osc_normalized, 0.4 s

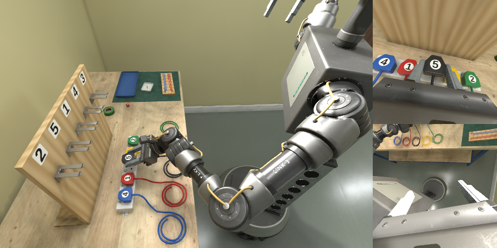R 251 -185 517, 26 35 -90, 63 -77 -12, 110. L 685 382 97, 80 32 -51, 37 -93 0, 49. Camera 365 715 739, 18 -66 -72, -95 -30 3

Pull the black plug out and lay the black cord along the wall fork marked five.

[0.000, -0.001, 0.000, 0.000, 0.000, 0.000, -1.00, -0.023, 0.076, 0.459, 0.129, -0.373, -0.074, 0.36]
